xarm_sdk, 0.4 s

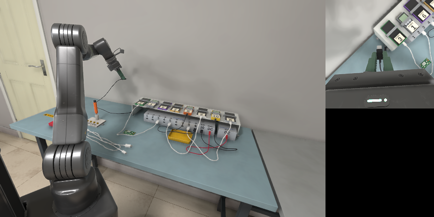R 473 485 266, 50 -5 -86, -10 -99 0, 15. Base. Camera 44 -508 505, 57 72 -40, 80 -60 5
arm.set_servo_cartesian([473.0, 485.5, 265.5, 179.8, -30.3, -5.9])
arm.set_gripper_position(113)
base.move(0.0, 0.0, 0.0)

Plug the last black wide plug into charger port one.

arm.set_servo_cartesian([464.0, 426.0, 282.8, 179.8, -30.0, 5.9])
arm.set_gripper_position(1)
base.move(0.2, 0.1, 0.0)
